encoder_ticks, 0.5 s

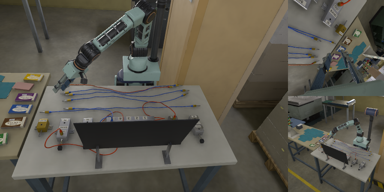R joints -6 26 -53 99 -14 40 -79, 413 -442 1129, -2 -62 -78, 76 -52 40, 40. Torso joints 372. Base. Camera 1203 -153 1809, -72 14 -68, 11 99 9
1976,2348,1442,3177,1889,2502,1145,40,372,0,0,2048

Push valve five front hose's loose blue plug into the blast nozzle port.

2007,2440,1443,3230,1772,2346,1070,58,372,0,0,2048
